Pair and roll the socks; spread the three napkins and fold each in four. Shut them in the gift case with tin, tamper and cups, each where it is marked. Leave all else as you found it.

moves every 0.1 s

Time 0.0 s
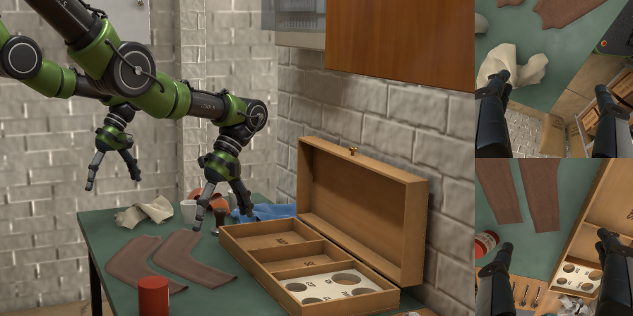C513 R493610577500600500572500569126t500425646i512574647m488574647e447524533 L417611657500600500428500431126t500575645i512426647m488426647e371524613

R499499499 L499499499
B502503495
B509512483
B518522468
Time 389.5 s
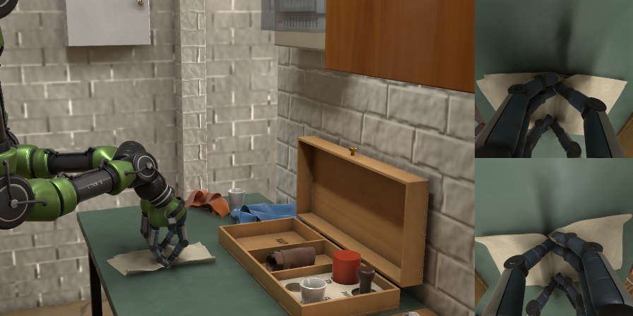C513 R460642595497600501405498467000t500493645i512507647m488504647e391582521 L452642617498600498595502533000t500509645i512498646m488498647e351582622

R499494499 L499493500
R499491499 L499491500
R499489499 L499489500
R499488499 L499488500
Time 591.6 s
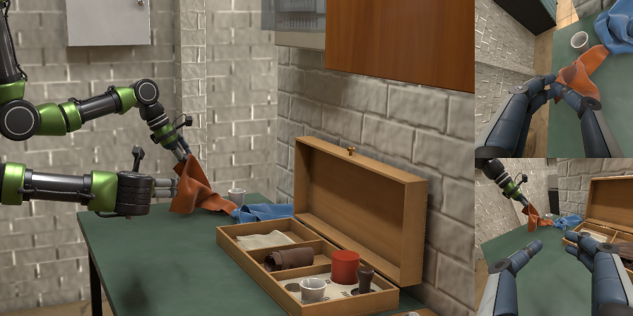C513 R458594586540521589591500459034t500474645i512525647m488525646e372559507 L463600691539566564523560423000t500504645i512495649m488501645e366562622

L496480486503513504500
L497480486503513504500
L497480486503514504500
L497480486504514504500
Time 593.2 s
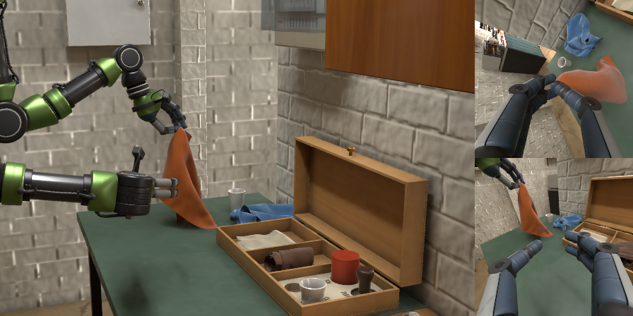C513 R458594586540521589591500459034t500474645i512525647m488525646e372559507 L461576672564561546472575440000t500504645i512494649m488501645e360562618

L499492491503505500500
L499494493502504500500
hold
hold
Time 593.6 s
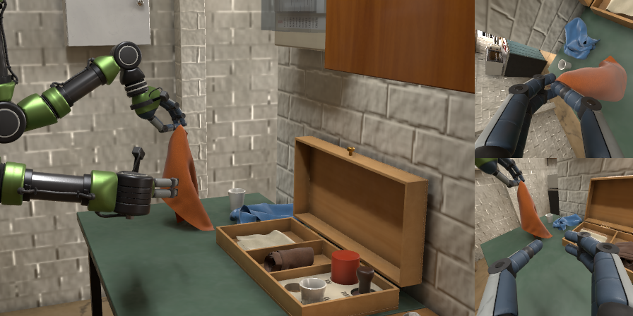C513 R458594586540521589591500459034t500474645i512525647m488525646e372559507 L461574670566560545469576443000t500504645i512494649m488501645e359562618

hold
hold
hold
hold
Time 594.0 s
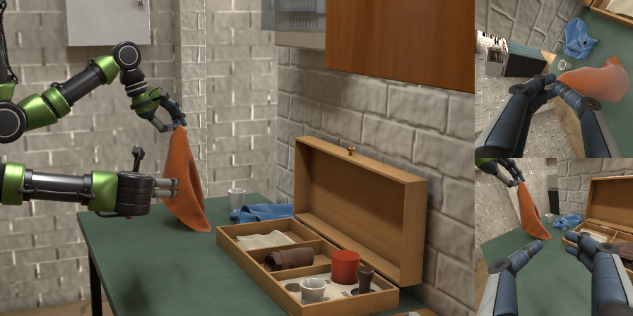C513 R458594586540521589591500459034t500474645i512525647m488525646e372559507 L461574670566560545469576443000t500504645i512494649m488501645e359562618

hold
hold
hold
hold
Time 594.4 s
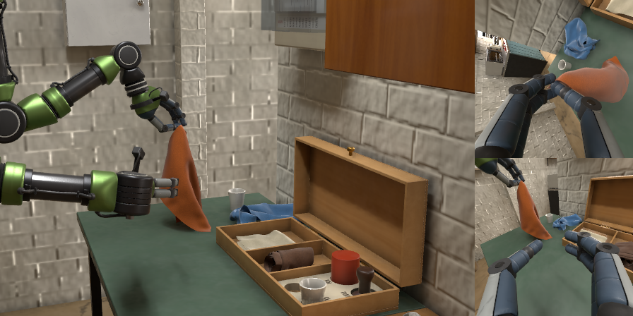C513 R458594586540521589591500459034t500474645i512525647m488525646e372559507 L461574670566560545469576443000t500504645i512494649m488501645e359562618

hold
hold
hold
hold
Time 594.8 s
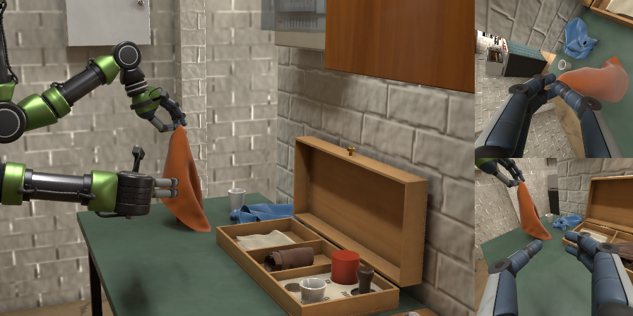C513 R458594586540521589591500459034t500474645i512525647m488525646e372559507 L461574670566560545469576443000t500504645i512494649m488501645e360562618

hold
hold
hold
hold
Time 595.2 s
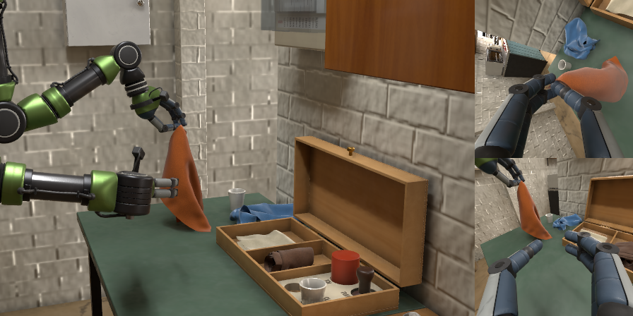C513 R458594586540521589591500459034t500474645i512525647m488525646e372559507 L461574670566560545469576443000t500504645i512494649m488501645e359562618

hold
hold
hold
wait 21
L499498499
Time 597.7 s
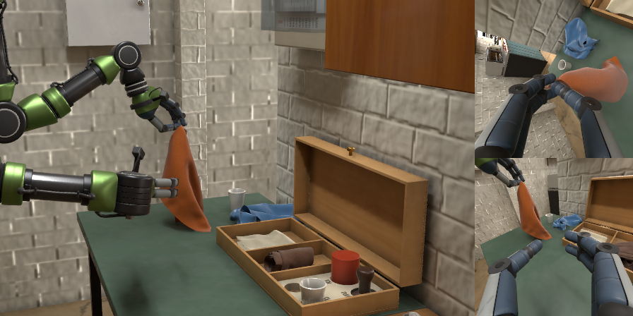C513 R458594586540521589591500459034t500474645i512525647m488525646e372559507 L461574670566560545469576443000t500504645i512494649m488501645e359562618

L499497497499498500500
L499496496498496500500
L499496494497495500500
L500495493497493501500
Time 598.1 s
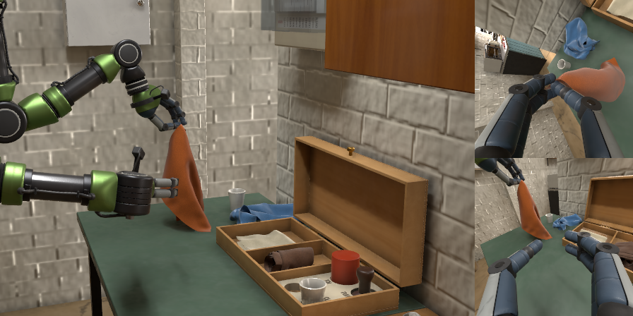C513 R458594586540521589591500459034t500474645i512525647m488525646e372559507 L461573668564561546471575440000t500504645i512494649m488501645e360562618

L500494491496492501500
L500493490495490500500
L500492489495489500500
L500491488495488500500
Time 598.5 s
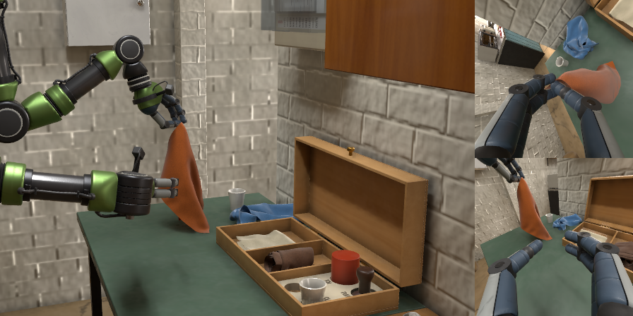C513 R458594586540521589591500459034t500474645i512525647m488525646e372559507 L461571665558564550478571433000t500504645i512494649m488501645e362562619

L500490488495487500500
L501491488495487500500
L500491488495487500500
L500491488495487499500
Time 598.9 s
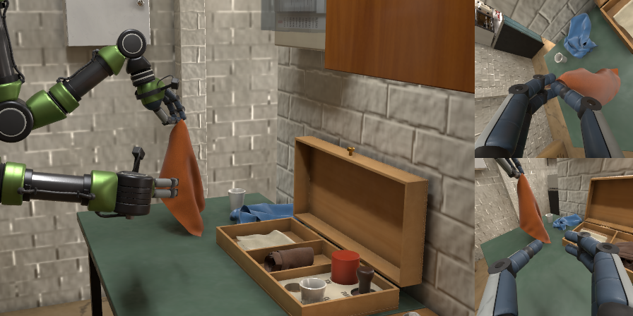C513 R458594586540521589591500459034t500474645i512525647m488525646e372559507 L461568661550567555489567427000t500504645i512494649m488501645e365562619

L500491488495487499500
L501491488496487499500
L501491488497486499500
L501491488497486499500
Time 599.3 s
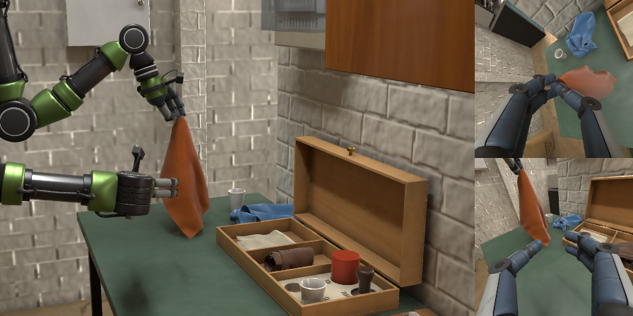C513 R458594586540521589591500459034t500474645i512525647m488525646e372559507 L462565658542569559502564423000t500504645i512494649m488501645e367562620

L500491488497486498500
L500491488497487498500
L500491488498487498500
L500491488499486498500
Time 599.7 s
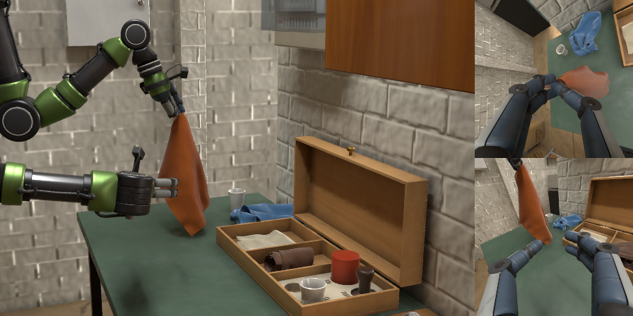C513 R458594586540521589591500459034t500474645i512525647m488525646e372559507 L462563654533570563515562423000t500504645i512494649m488501645e370561619

L501491488499486498500
L501492489499487498500
L500493490499489498500
L500494491499491498500
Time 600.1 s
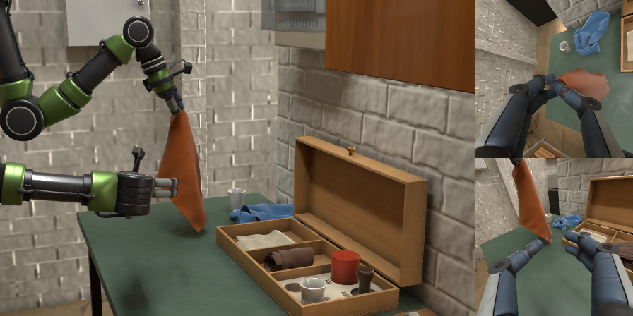C513 R458594586540521589591500459034t500474645i512525647m488525646e372559507 L462560650525570566528560425000t500504645i512494649m488501645e374561619

L500495493500492498500
L500496495500494499500
L499497496500495499500
hold
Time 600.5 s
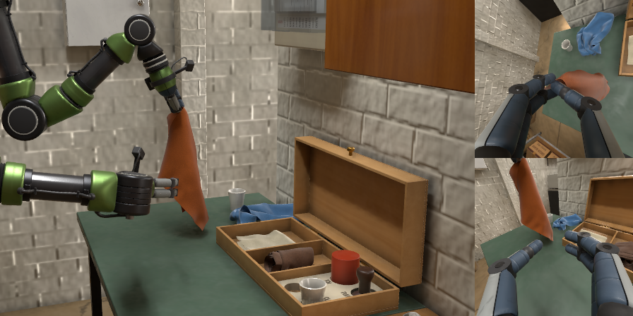C513 R458594586540521589591500459034t500474645i512525647m488525646e372559507 L462559649521570568534560428000t500504645i512494649m488501645e375561618

hold
hold
L499499500
hold
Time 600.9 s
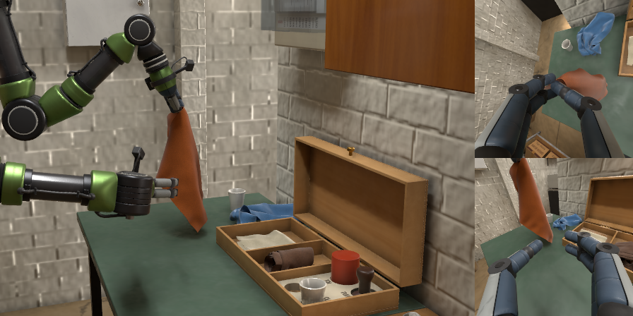C513 R458594586540521589591500459034t500474645i512525647m488525646e372559507 L462559648521570568535560428000t500504645i512494649m488501645e375560618

hold
hold
hold
hold
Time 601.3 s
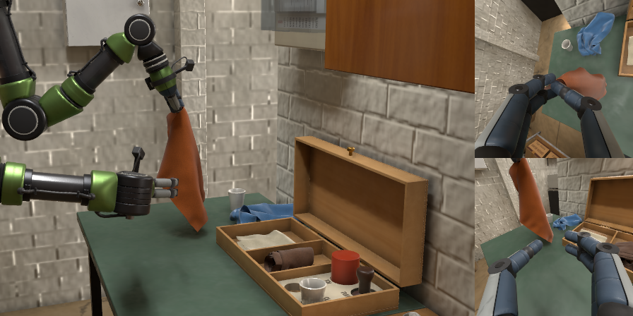C513 R458594586540521589591500459034t500474645i512525647m488525646e372559507 L462559649521570568535560428000t500504645i512494649m488501645e375560618

hold
hold
hold
hold
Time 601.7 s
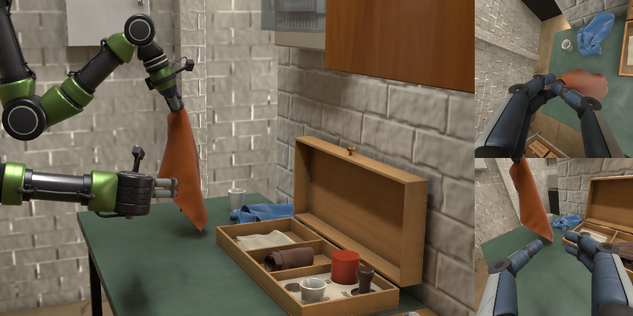C513 R458594586540521589591500459034t500474645i512525647m488525646e372559507 L462559649521570568535560428000t500504645i512494649m488501645e375560618

hold
hold
hold
hold
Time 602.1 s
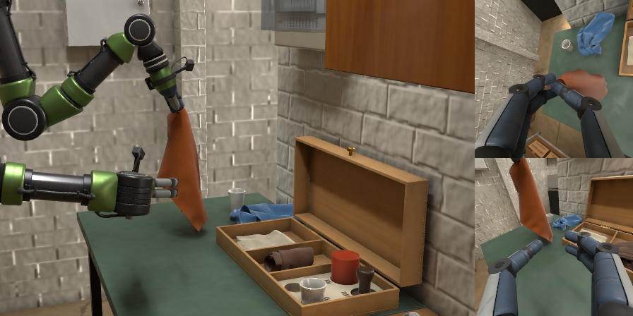C513 R458594586540521589591500459034t500474645i512525647m488525646e372559507 L462559649521570568535560428000t500504645i512494649m488501645e375560618

hold
hold
hold
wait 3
R498499500
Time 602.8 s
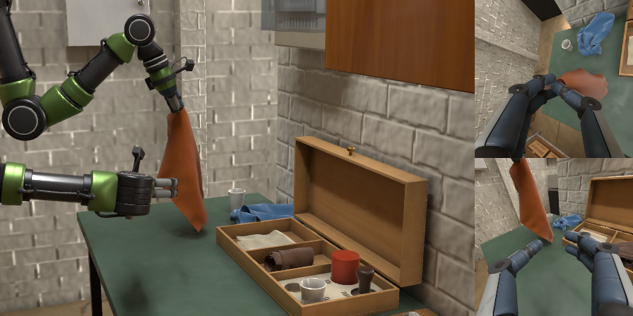C513 R458594586540521589591500459034t500474645i512525647m488525646e372559507 L462559649521570568535560428000t500504645i512494649m488501645e375560618

R497498502 L499499499500499498500
R496497504500501500500 L500499499499498497500
R495496505500502500500 L500499499499497496500
R494495506 L500499499498497495500
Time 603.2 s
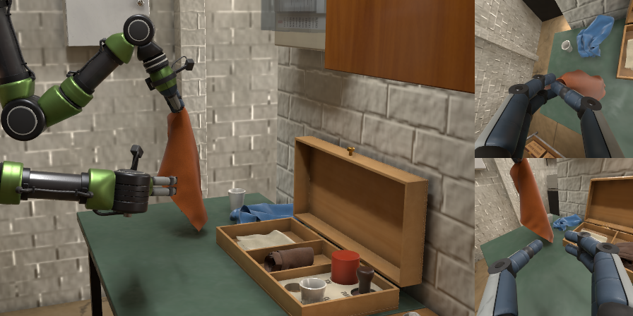C513 R458593587541521589591500458034t500474645i512525647m488525646e371559506 L463559648522570568538558428000t500504645i512494649m488501645e375561618

R494494508500503500500 L500500499498496493500
R493493510500504499500 L501499499498496492500
R492492511500504499500 L501499498497495491500
R491492511501504499500 L501499498497495491500
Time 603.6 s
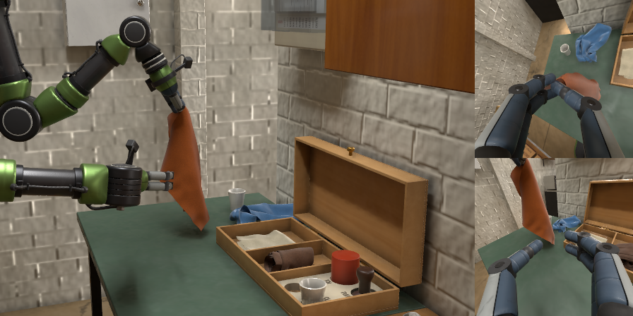C513 R456591590545521587589499454034t500474645i512525647m488525646e369558503 L463559648525570567547552429000t500504645i512494649m488501645e372561618

R491492512501504500500 L501500498497494490500
R491492512501504500500 L501500498497494490500
R491491512501504500500 L501499498497495490500
R491492512501504499500 L501499498497495490500
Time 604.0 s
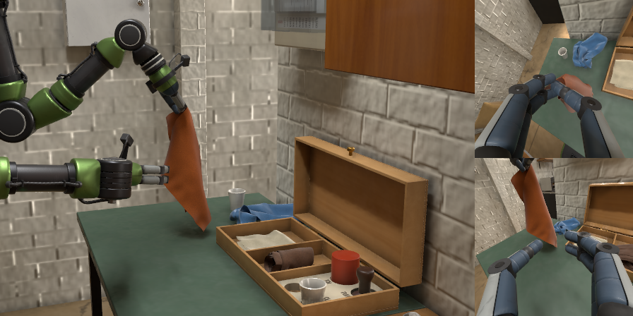C513 R453588594549520585586500450034t500474645i512525647m488525646e368557498 L464559647528570566557543430000t500504645i512494649m488501645e369562618

R491491512501504499500 L501499498497495490500
R491491512501504499500 L501499498496495490500
R491492512501504499500 L501500498496495490500t500477486
R491492512501504499500 L501500499496494491500
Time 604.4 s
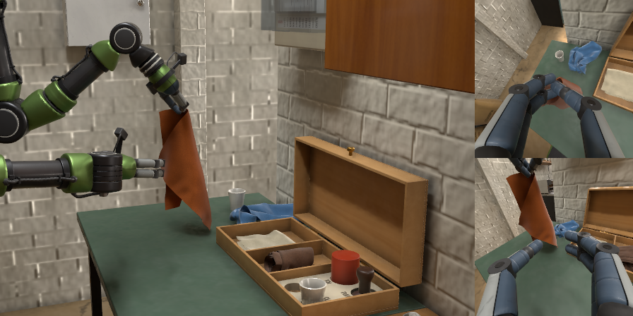C513 R451586599554519582584500446034t500474645i512525647m488525646e368556493 L465559647532569565566533432000t500504645i512495649m488501645e365562617

R491492512501504499500 L501499499496494491500
R491491512501504499500 L501499498496494491500
R491491512501504500500 L501499498496495490500
R491491512501504500500 L501500498496495490500
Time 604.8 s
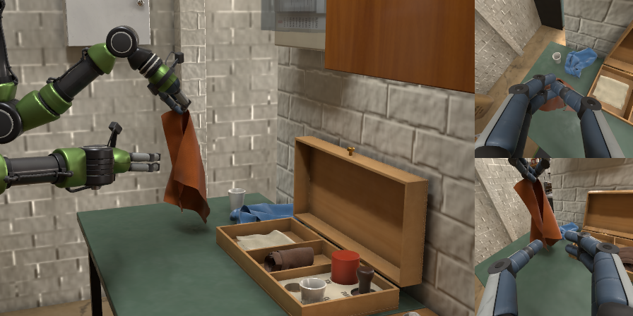C513 R448583603558518580581500441034t500474645i512525647m488525646e370555488 L466559646535569564573523436000t500503645i512495649m488501645e361562617

R491492512501504499500 L501500498496495490500
R491492512501504499500 L501500498496495491500i500524487
R491492512502504499500 L501499498496495491500
R492492511502504499500 L501499498496495492500
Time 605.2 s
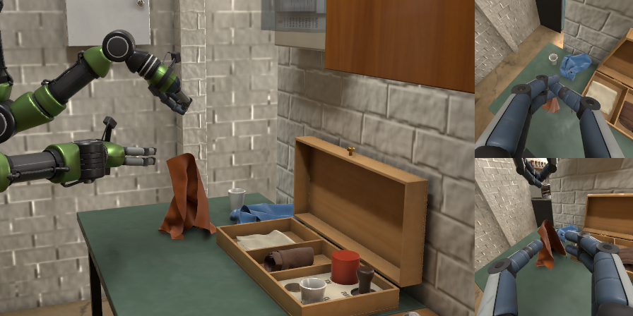C513 R445580607562516577578500438034t500474645i512525647m488525646e374555485 L467559646538568563579511440000t500501644i512500646m488501645e358562617

R493492510 L500500499497495492500
R493493508501503499500 L500500499497496493500
R494495507 L500500499498497494500t500504502i500496500m500495502
R495496505501502499500 L500499499498498496500
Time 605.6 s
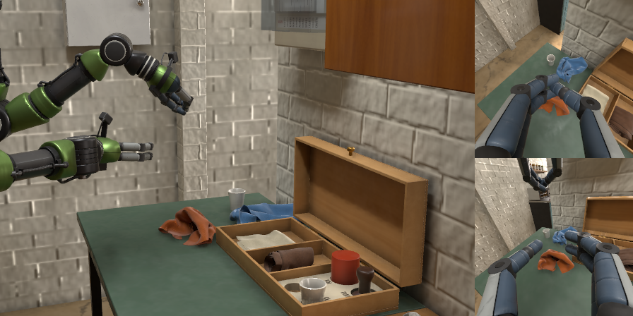C513 R444578610564514575576500435034t500474645i512525647m488525646e378556483 L467559645540567562582503443000t500503645i512498647m488499646e355562617

R497497504 L500499499499498497500
L500500499499499498500t500501500i500500499m500499500
Lt500499500i500502499
Lt500501500i500501499m500499500
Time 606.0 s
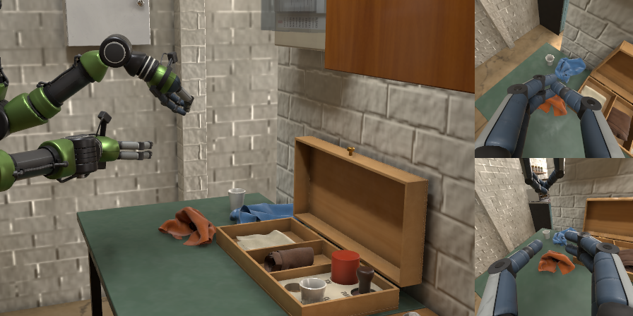C513 R443578611565514575576500435034t500474645i512525647m488525646e379556483 L468559645541567562583501444000t500504645i512496646m488498646e354562617

Lm500498500
L498499500t500502500
Lt500501500
Li500502499
Lt500500499m500499500
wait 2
R500500496 L499502499499500500500
R502502492 L499505499498499499500t500501500m500498501
